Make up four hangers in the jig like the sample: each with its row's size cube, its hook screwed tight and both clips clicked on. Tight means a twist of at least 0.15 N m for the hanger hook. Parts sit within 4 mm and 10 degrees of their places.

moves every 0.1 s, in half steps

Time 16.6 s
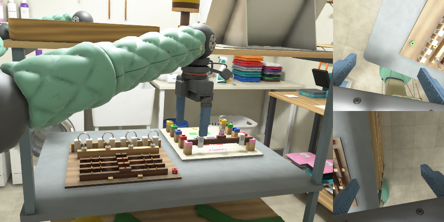C515 R519561433500600500543500410110e443527333 L411551577500600500543500410110e296516628

R497496501 L497498501
R491502486 L488502510
R483508468 L473510522
R473516445 L454516539
R463522428 L440522554e448544525
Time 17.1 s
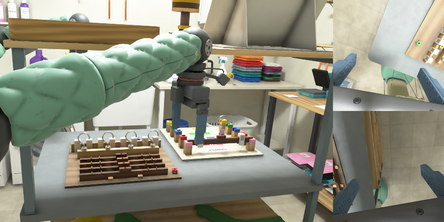C515 R516565424500600500543500410110e440531326 L404554583500600500543500410110e291520631

R458528417 L431526561e437552525
R457532411 L429530566e433558523
R458532412 L429530566e434564522
R458532412 L430530567e436564518
R458534409 L428532568e435568515
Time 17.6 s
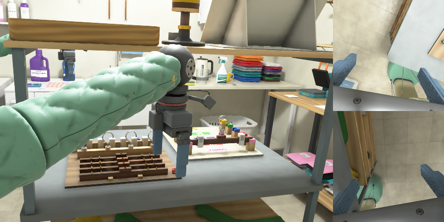C515 R504574399500600500543500410110e428546305 L385563601500600500543500410110e270538637

R457534411 L429530566e437570512
R456534408 L426530567e437572507
R456532408 L428530568e439572504
R457532411 L429530566e441570500
R457532414 L430528563
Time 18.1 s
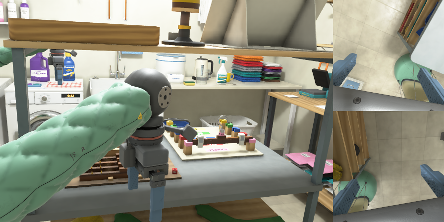C515 R493584375500600500543500410110e413568288 L366572620500600500543500410110e250559638

R461530420 L437526559
R468524433 L447522549
R474516450 L460516537
R480512465 L472512528
R488506480 L483506516
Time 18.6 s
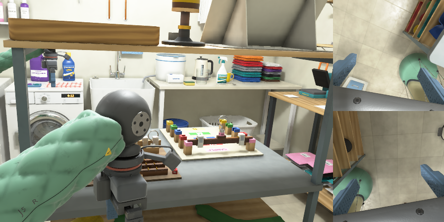C515 R485590360500600500543500410110e402585281 L354577631500600500543500410110e240574637

R495500493 L493500505
hold
hold
hold
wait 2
R496494498 L494496499
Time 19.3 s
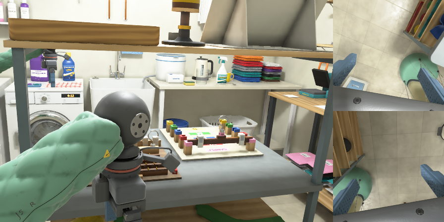C515 R485590360500600500543500410110e401585280 L354577631500600500543500410110e239574637

hold
R496496500 L496496498
hold
hold
hold
B500502498
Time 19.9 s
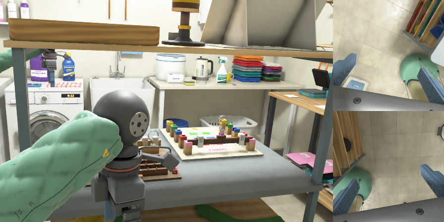C515 R485590360500600500543500410110e401586280 L353577631500600500543500410110e239574637

B499507495
B498512491
B498517487
R496494503 B497522484
B496527481
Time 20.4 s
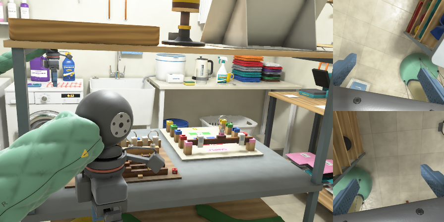C515 R477590358500600500540500408110e391585283 L357577635500600500540500408110e242575645

B496532477
B496536473
B495540470
B495544468
B495548464
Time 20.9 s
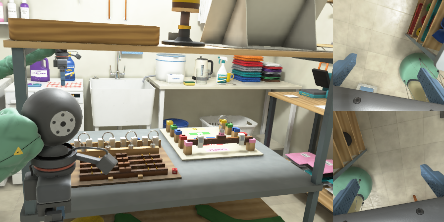C515 R456590358500600500530500405110e362586292 L365577645500600500530500405110e253574668

B495550462
B494555459
B493558458
B493560456
B494562454
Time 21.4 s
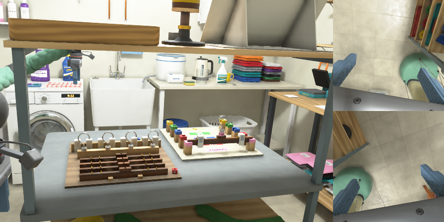C515 R429590360500600500516500401110e322585310 L378577658500600500516500401110e273574698

L500498500 B494566450
B493568450
B493568450
B493569449
B493570448
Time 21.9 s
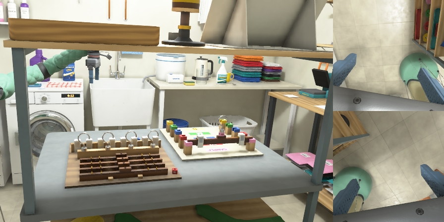C515 R388590371500600500495500400110e277585341 L402577672500600500495500400110e304574732

B493570448
B493570448
B493571447
B494570448
B494567451
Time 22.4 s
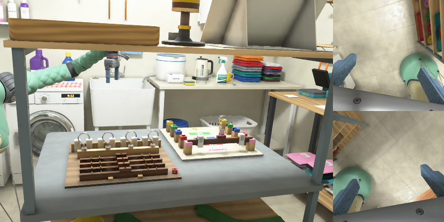C515 R353589389500600500475500403110e238585382 L426577682500600500475500403110e342574759

B493568450
B493567450
B494564453
B494562454
B494559456
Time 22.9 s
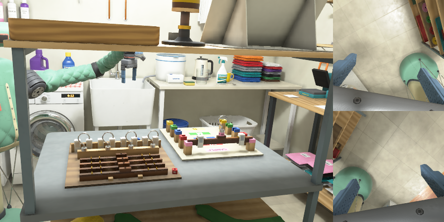C515 R324590412500600500458500409110e209585426 L450577686500600500458500409110e382574777

B494556459
B494554460
B494548464
B495545467
B496541470
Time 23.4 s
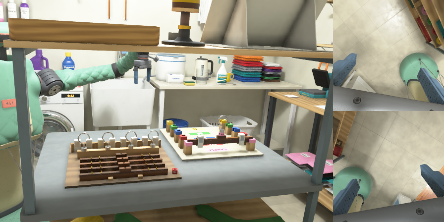C515 R304589433500600500445500416110e193585463 L469577686500600500445500416110e415574786

B496537472
B496532475
B496527480
B497523483
B498519486
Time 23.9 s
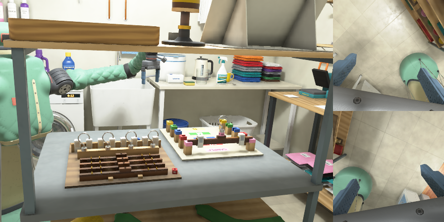C515 R294589447500600500438500422110e186586488 L480577684500600500438500422110e435574789

B498513490
B499508494
B500504497
B501503498
B502507496
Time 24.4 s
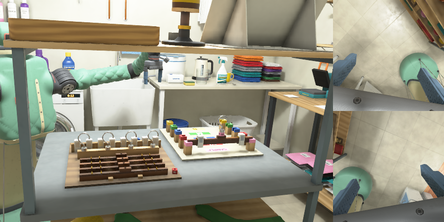C515 R291590451500600500436500423110e185585494 L483577683500600500436500423110e441574790

B503513494
B505519491
B507525488
B508531485
B510536482
